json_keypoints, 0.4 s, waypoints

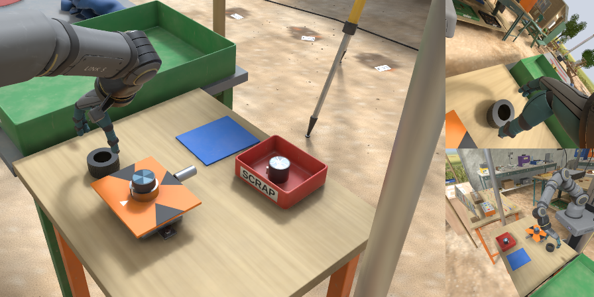R 424 232 72, 0 0 -100, -47 88 0, 74, tips 13 -4 104, 18 82 106, 4 83 106. Base. Camera 332 -520 616, 32 72 -61, 92 -40 1
{"arm": {"points": [423.5, 232.1, 191.9, 445.9, 190.2, 72.0, 401.7, 273.5, 71.8], "thumb": [12.6, -4.3, 104.4], "index": [17.9, 82.5, 105.5], "middle": [3.7, 82.6, 105.7]}, "base": [0.0, 0.0, 0.000]}

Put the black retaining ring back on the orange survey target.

{"arm": {"points": [423.6, 231.2, 140.4, 446.0, 189.4, 20.6, 401.9, 272.5, 20.3], "thumb": [12.7, -4.2, 104.5], "index": [17.8, 82.7, 105.5], "middle": [3.7, 82.8, 105.7]}, "base": [0.0, 0.1, 0.000]}
